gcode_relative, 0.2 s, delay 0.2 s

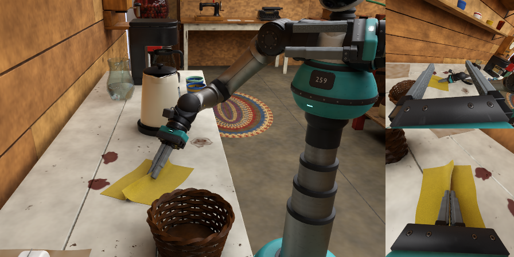R 461 -274 19, 75 11 -65, 16 -99 1, 2. L 356 45 402, 32 -95 -7, -87 -32 37, 80. Camera 984 353 507, -68 -62 -40, -68 74 0

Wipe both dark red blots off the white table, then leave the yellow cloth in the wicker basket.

T1 G91 G1 X32.7 Y-21.3 Z-3.9 A0.2 B-0.3 C-0.8 S5.6
